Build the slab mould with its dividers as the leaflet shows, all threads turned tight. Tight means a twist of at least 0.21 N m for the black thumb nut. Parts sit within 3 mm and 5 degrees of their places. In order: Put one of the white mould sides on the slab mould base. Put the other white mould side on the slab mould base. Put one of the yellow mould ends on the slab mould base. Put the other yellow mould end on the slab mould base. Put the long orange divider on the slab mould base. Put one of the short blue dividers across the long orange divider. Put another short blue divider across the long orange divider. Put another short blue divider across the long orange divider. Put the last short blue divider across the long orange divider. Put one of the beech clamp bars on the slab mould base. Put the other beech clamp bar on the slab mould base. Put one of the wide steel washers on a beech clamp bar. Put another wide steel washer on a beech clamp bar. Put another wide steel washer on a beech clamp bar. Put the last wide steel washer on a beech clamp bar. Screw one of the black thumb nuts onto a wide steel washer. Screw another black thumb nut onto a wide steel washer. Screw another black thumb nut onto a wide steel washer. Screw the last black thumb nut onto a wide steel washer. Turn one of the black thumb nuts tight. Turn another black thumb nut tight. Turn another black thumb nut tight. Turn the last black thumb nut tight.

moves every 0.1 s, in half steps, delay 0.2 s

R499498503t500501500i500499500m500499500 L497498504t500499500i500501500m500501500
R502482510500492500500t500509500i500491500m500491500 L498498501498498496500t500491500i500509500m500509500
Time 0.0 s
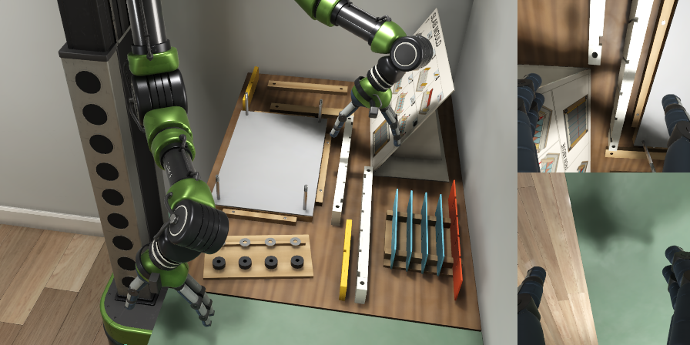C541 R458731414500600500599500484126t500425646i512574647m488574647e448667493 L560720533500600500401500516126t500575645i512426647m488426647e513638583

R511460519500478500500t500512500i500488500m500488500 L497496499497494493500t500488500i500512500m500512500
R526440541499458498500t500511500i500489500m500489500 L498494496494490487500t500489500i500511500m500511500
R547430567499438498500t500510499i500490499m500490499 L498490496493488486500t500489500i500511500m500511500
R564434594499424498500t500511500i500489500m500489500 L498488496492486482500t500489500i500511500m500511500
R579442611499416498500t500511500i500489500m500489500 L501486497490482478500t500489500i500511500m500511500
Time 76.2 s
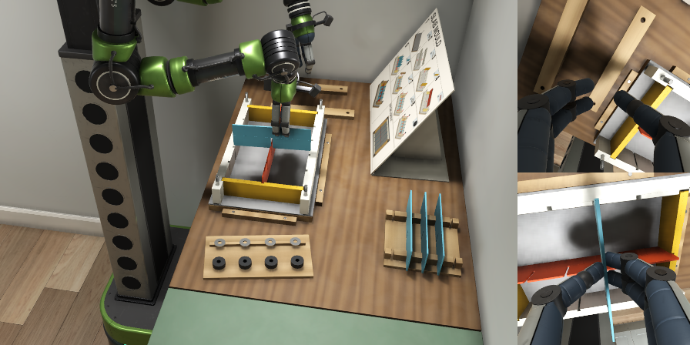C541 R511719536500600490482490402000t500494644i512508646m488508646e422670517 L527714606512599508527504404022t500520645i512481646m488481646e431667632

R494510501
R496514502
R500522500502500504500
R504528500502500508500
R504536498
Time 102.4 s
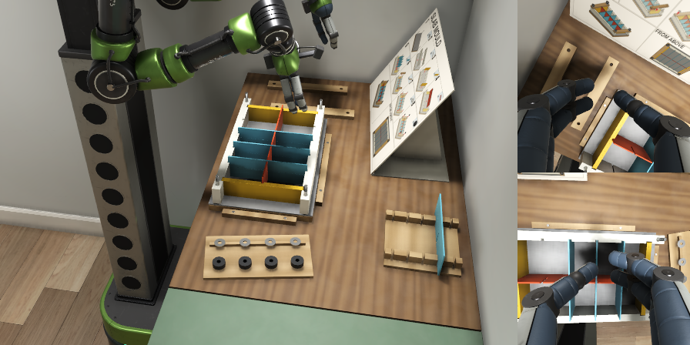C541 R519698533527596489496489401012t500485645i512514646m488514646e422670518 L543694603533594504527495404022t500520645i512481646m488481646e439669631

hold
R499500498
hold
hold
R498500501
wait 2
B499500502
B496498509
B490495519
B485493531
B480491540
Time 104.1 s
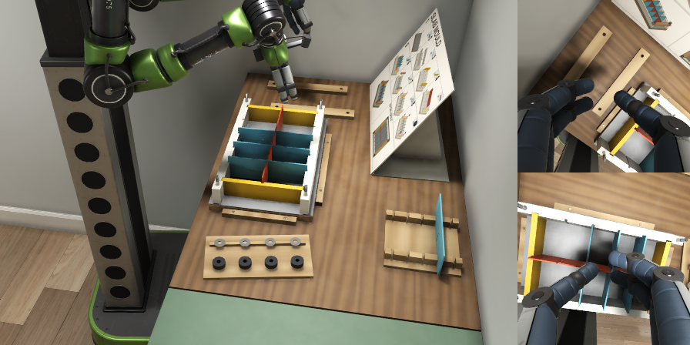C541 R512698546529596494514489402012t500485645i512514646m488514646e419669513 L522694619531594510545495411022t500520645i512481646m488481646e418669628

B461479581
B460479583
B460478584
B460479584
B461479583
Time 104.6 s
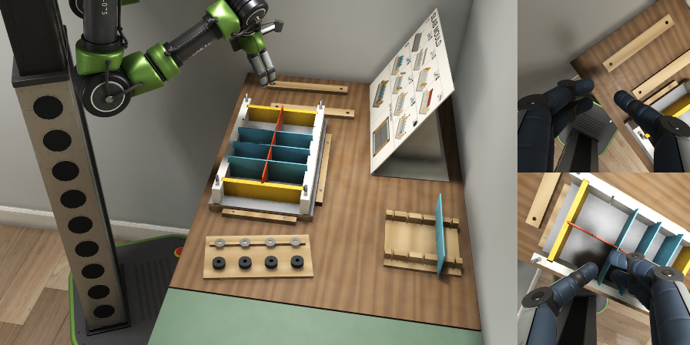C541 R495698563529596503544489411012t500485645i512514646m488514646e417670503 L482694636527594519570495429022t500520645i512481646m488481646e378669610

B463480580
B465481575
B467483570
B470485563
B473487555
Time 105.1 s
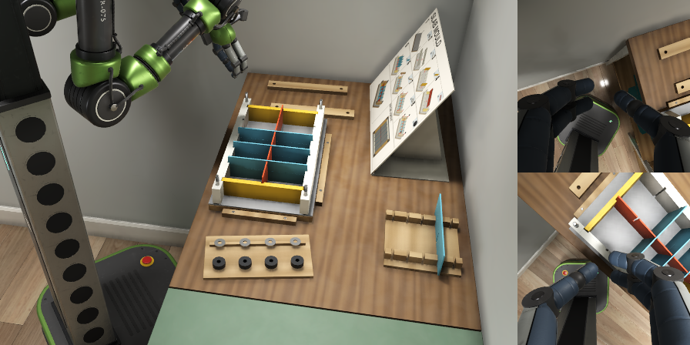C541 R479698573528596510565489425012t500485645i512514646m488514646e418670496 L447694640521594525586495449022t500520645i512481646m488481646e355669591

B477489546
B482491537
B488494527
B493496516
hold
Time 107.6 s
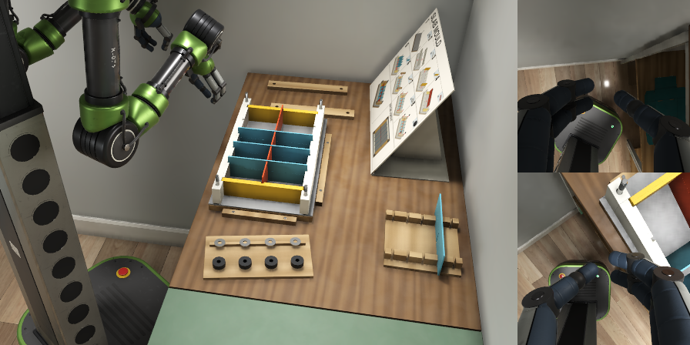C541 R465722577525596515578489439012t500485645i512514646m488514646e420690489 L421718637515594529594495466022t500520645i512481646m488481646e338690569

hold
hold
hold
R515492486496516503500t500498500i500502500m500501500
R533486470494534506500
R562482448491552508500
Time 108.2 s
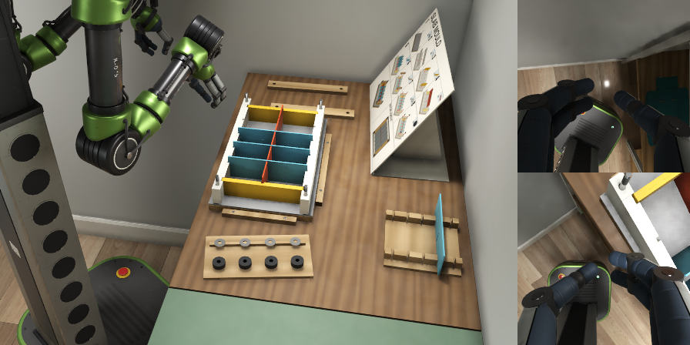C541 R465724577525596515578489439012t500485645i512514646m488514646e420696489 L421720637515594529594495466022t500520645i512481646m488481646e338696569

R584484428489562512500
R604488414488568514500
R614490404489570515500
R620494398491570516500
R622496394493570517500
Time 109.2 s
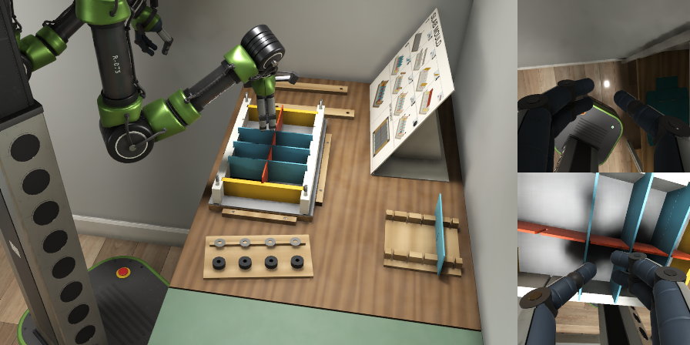C541 R503721545506599490508490401015t500483645i512516647m488515646e426698503 L421721637515594529594495466022t500520645i512481646m488481646e338696569

R626500390503568515500
R625500389505568516500
R625502389506568515500
R625502389506566515500
R625502389507566513500
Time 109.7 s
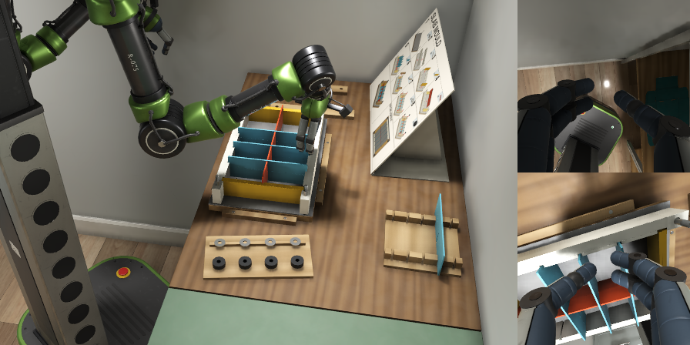C541 R528721523489599493463490408015t500483645i512516647m488515646e446696506 L421721637515594529594495466022t500520645i512481646m488481646e338696569

R625502389509568512500
R625504389512568511500
R624506391513568510500
R622506390514568508500
R621506391514570508500
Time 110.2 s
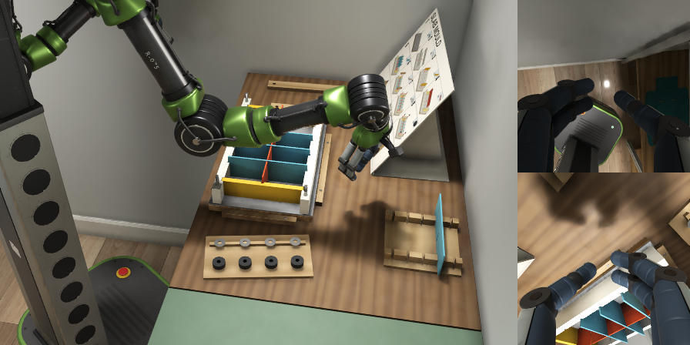C541 R556722500478597509423489437015t500483645i512516647m488515646e472688497 L421721637515594529594495466022t500520645i512481646m488481646e338696569

R619508390515570506500
R616510396514570503500
R609510401515568502500
R596512412513562501500
R582512424513558498500
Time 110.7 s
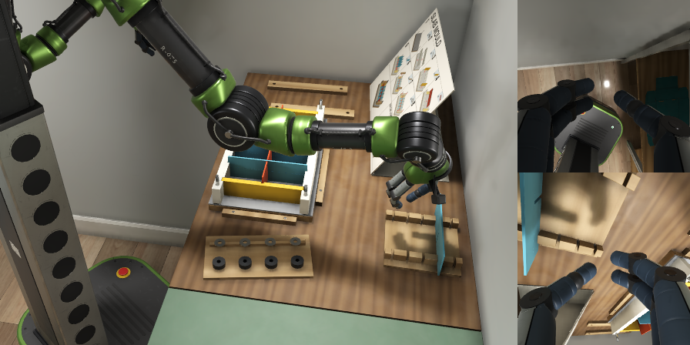C541 R577724481481594528404488473015t500483645i512516647m488515646e487676487 L421720637515594529594495466022t500520645i512481646m488481646e338696569

R563514441511552497500
R548516456509546496500
R528512475506530497500
R514506487
R502500497501506498500
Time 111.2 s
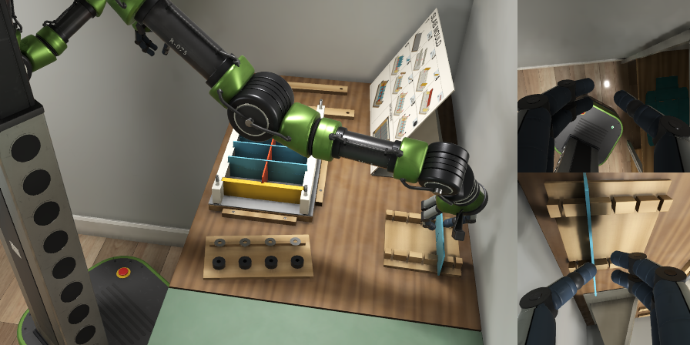C541 R593728467495591541401489511015t500483645i512516647m488515646e499662477 L421721637515594529594495466022t500520645i512481646m488481646e338696569

R498498499
hold
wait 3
R496496503
hold
hold
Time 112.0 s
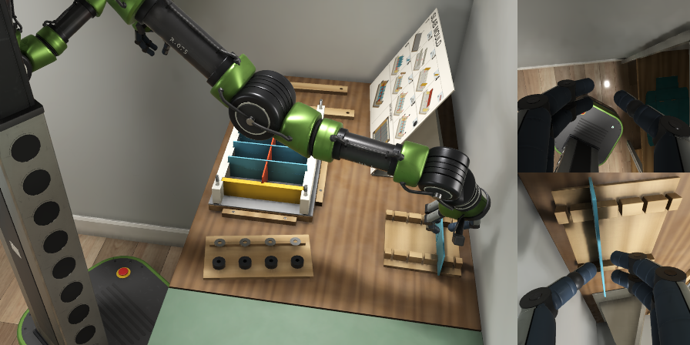C541 R594728466496591542401490514015t500483645i512516647m488515646e499662477 L421721637515594529594495466022t500520645i512481646m488481646e338696569

hold
R498512503
R500528504499498497500
R500538504
R498538503
R497526501
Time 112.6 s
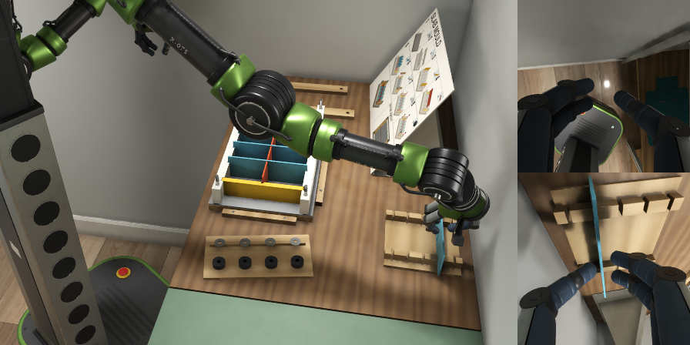C541 R594730467497591542401490514015t500483645i512516647m488515646e499661477 L421721637515594529594495466022t500520645i512481646m488481646e338696569

R496514500
hold
hold
hold
Rt500503500i500496500m500497500
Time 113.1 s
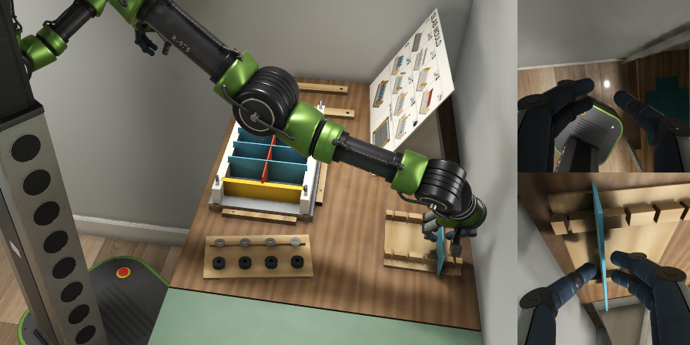C541 R594735467497591542401491513015t500483645i512516647m488515646e501659477 L421721637515594529594495466022t500520645i512481646m488481646e338696569

Rt500504500i500495500m500496500
hold
Rt500504500i500495500m500496500
Rt500504500i500495500m500496500
Ri500495500m500496500
Rt500504500i500495500m500496500
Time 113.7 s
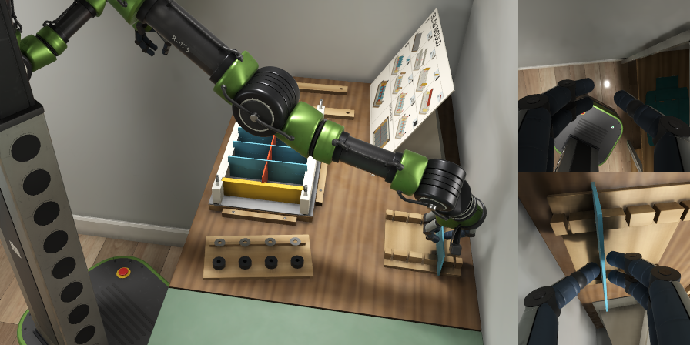C541 R594735467497591542401491513007t500487645i512511647m488511646e501659477 L421721637515594529594495466022t500520645i512481646m488481646e338696569

Rt500504501i500496500m500496501
Rt500499500i500499499m500501500
Rt500509495i500492495m500493496
Rt500519489i500484492m500486492
Rt500525484i500479489m500480489
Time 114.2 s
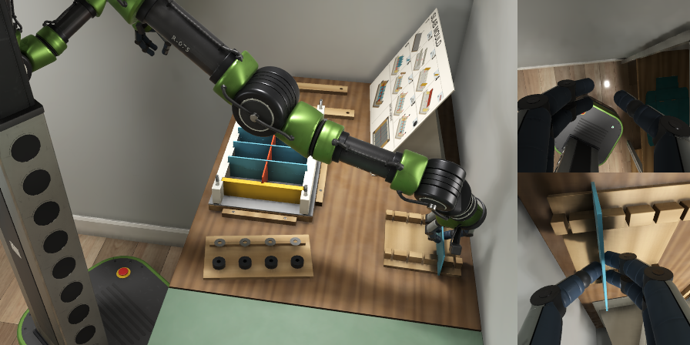C541 R594735467497591542401491513001t500490646i512507647m488508647e501659477 L421721637515594529594495466022t500520645i512481646m488481646e338696569

R497494501t500523486
R497486501m500482491
R497476501
R497462501
R494448503
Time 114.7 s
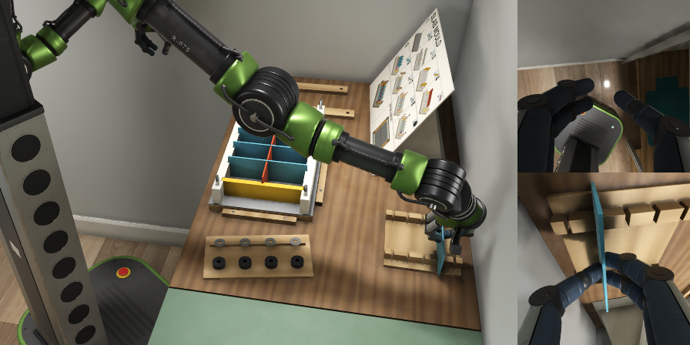C541 R594735467497591542401491513000t500493644i512506646m488507645e500660477 L421721637515594529594495466022t500520645i512481646m488481646e338696569

R484434516500490500500
R469426535500476500500
R449428563500462500500
R428436591500452500500
R412450611500446500500
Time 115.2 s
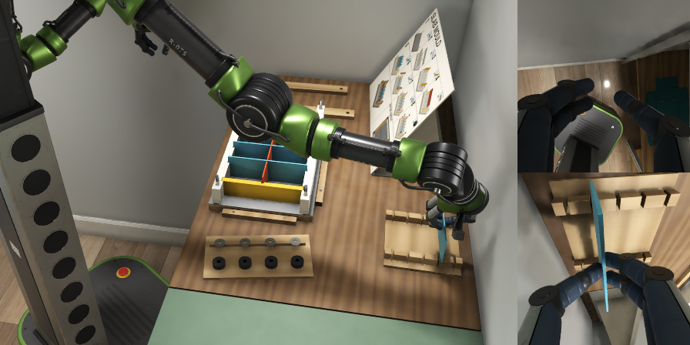C541 R593725469495591541401491509000t500493644i512506646m488507645e497664479 L421721637515594529594495466022t500520645i512481646m488481646e338696569

R404458622500444500500
R398466628502444501500
R395472629502444501500
R394478631502444501500
R394484631502444501500
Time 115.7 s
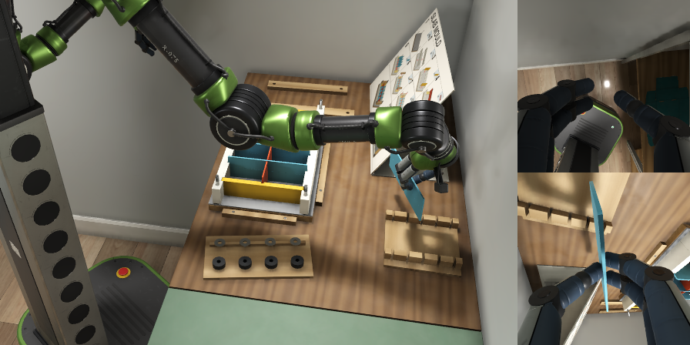C541 R577715490482592536404492474000t500493644i512506646m488507645e487677488 L421721637515594529594495466022t500520645i512481646m488481646e338696569

R395486634502444501500
R395488634502444501500
R395490634502444501500
R395494634501444503500
R393496633501444503500
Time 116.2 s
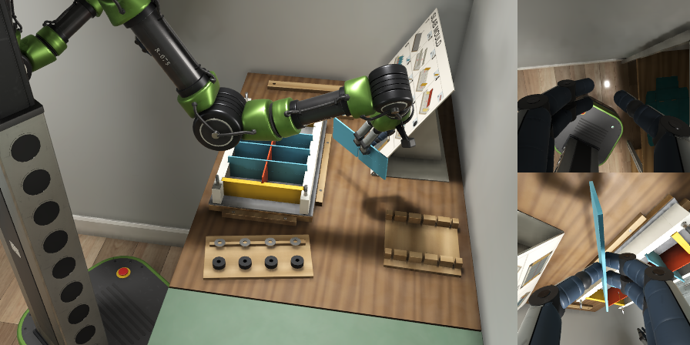C541 R556712516470592527420492440000t500493644i512506646m488507645e476685499 L421721637515594529594495466022t500520645i512481646m488481646e338696569

R393500633501444503500
R395502634502444501500
R396504632502444501500
R400508625502444501500
R409510612502448501500t500521488m500481490
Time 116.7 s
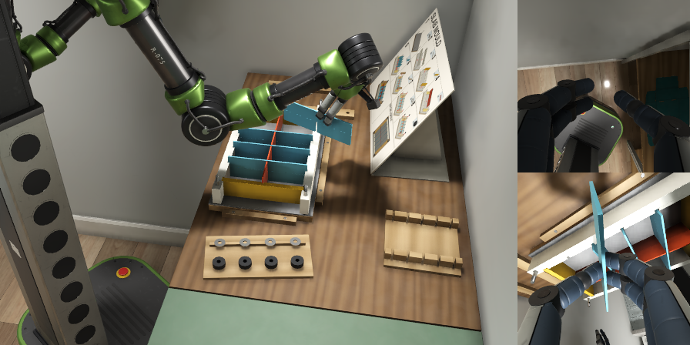C541 R535711542462591513449491415000t500493644i512506646m488507645e467690509 L421721637515594529594495466022t500520645i512481646m488481646e338696569

R426516591502452501500
R443518569502460501500
R465514542502472501500
R482508520
hold
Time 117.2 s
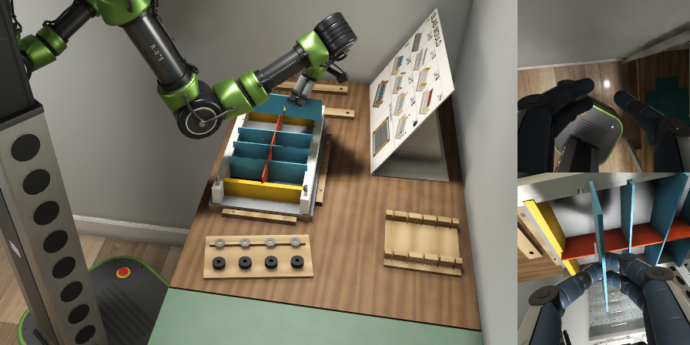C541 R517714564459591498484491402000t500492644i512506646m488506645e462691518 L421721637515594529594495466022t500520645i512481646m488481646e338696569

R498500499502500501500
hold
hold
R499502497496502503500
R499506497494502506500
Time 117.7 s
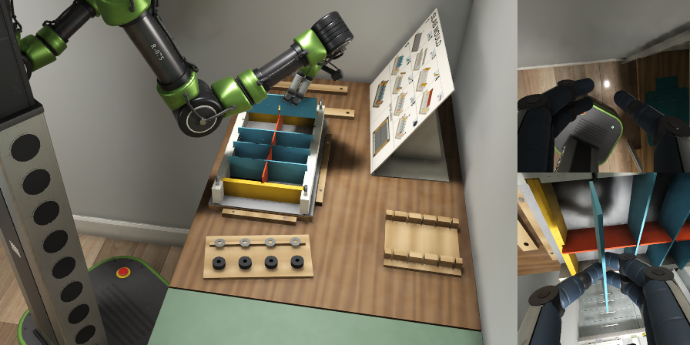C541 R516715566459591498488492401000t500492644i512506646m488506645e462691518 L421721637515594529594495466022t500520645i512481646m488481646e338696569

R499512497493500508500
R499518497496500507500
R498520499
R498520499
R498518499
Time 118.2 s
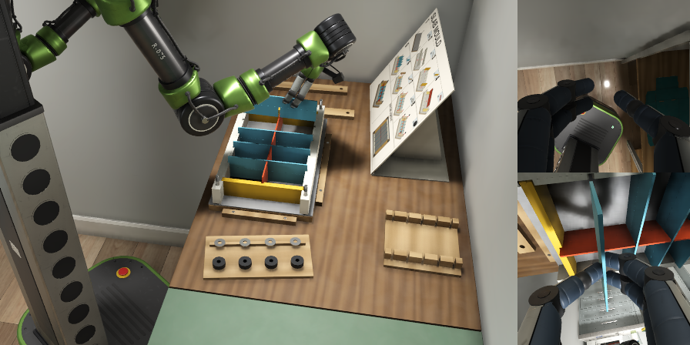C541 R516717565455589495488488401000t500492644i512506646m488506645e463691518 L421721637515594529594495466022t500520645i512481646m488481646e338696569

R498518499
R501512498
R504508497
R504510497
R501514498
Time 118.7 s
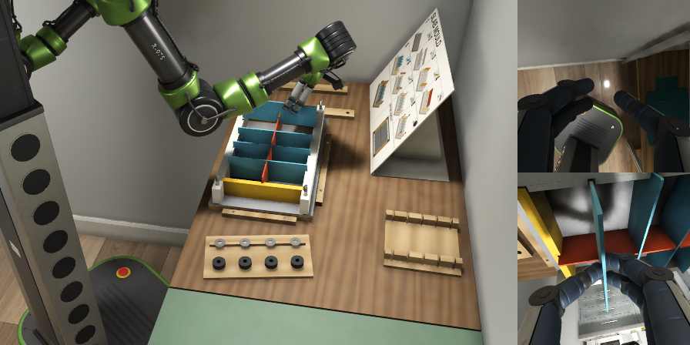C541 R517721565455589495488488401000t500492644i512506646m488506645e463691518 L421721637515594529594495466022t500520645i512481646m488481646e338696569

R496520500500500496500
R493524501499500493500
R493532501499500493500
R496536500498500495500
R496542500
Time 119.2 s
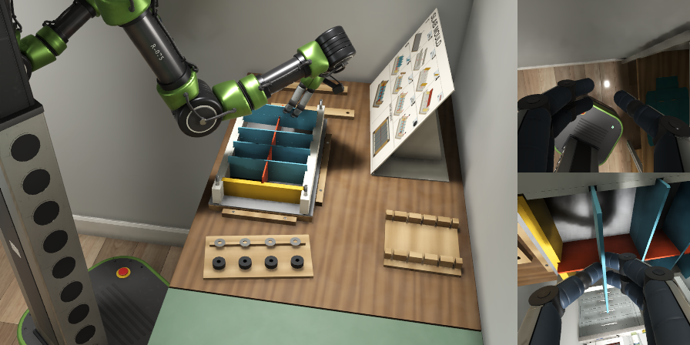C541 R517724565456590495488488401000t500492644i512506646m488506645e461691518 L421721637515594529594495466022t500520645i512481646m488481646e338696569

R497540501
R497530501
R498514499501500498500
R498504499
hold
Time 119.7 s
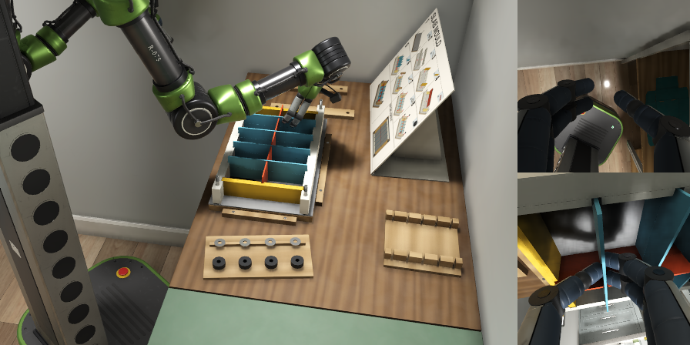C541 R516732565458590494487488402000t500492644i512506646m488506645e459692517 L421721637515594529594495466022t500520645i512481646m488481646e338696569

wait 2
Rt500511495i500489495m500490495
Rt500499500i500499500m500499500
Rt500498500i500501500m500501500
Rt500497500i500503500m500503500
Rt500497500i500504500m500504500
hold
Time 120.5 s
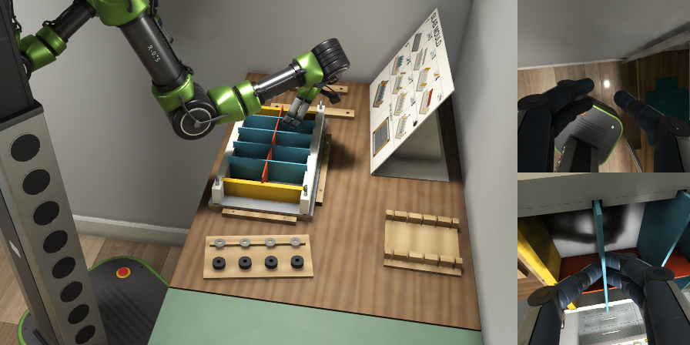C541 R516732565458591495487488401001t500490644i512508646m488508646e459692517 L421721637515594529594495466022t500520645i512481646m488481646e338696569

Ri500504500m500503500
Rt500498501i500504500m500503501
Rt500498501
Rt500497501
R498490499m500501500
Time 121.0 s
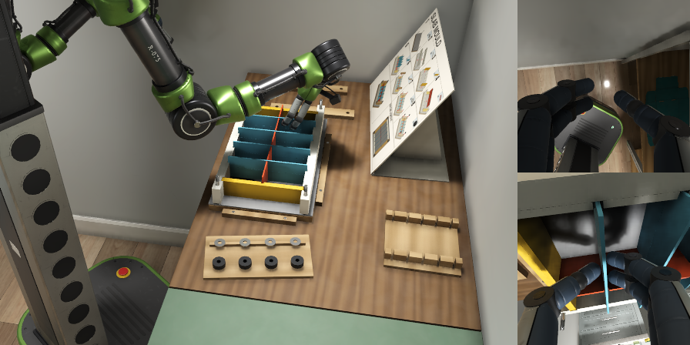C541 R516733565458591495487488401008t500487644i512513646m488512646e459692517 L421721637515594529594495466022t500520645i512481646m488481646e338696569

R498474499m500501500
R498454499
R498434499
R498426499
R498424499
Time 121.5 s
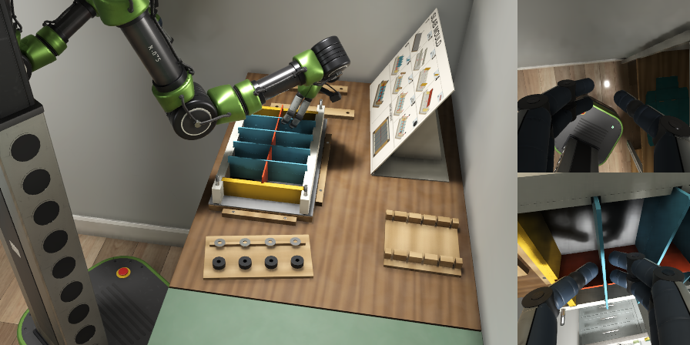C541 R516728565458591495487488401012t500485645i512514646m488514646e459692517 L421721637515594529594495466022t500520645i512481646m488481646e338696569

R498440499
R498462499
hold
hold
hold
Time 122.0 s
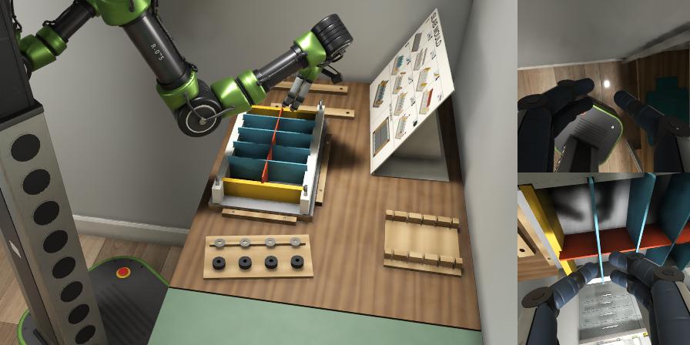C541 R516717565459591495487489401012t500485645i512514646m488514647e462691518 L421721637515594529594495466022t500520645i512481646m488481646e338696569

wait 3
R498500499
hold
hold
B500500498
B499499491
B497499481
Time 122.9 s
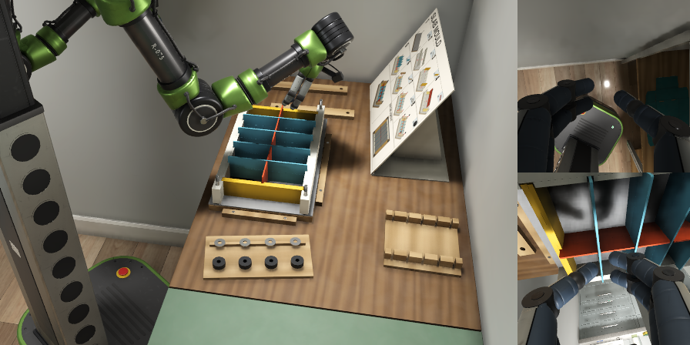C541 R516717565458591495487488401012t500485645i512514646m488514647e462691518 L421721637515594529594495466022t500520645i512481646m488481646e338696569

B495498470
B493497460
B491496450
B489496442
B488496434
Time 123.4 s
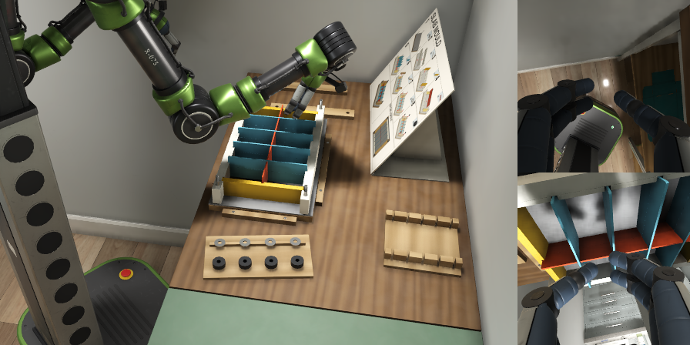C541 R518717552458591498480488403012t500485645i512514646m488514647e460691510 L429721632518594528591495459022t500520645i512481646m488481646e341696570

B487495428
B487495423
B486495420
B485495417
B485494416
